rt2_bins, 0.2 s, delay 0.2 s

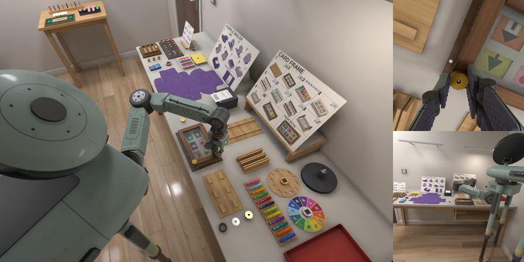R 602 -157 59, 0 0 -100, 19 98 0, 23. Base. Camera 92 -416 920, 51 38 -77, 55 -83 -4

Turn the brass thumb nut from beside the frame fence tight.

0 128 128 128 128 128 122 217 128 128 128
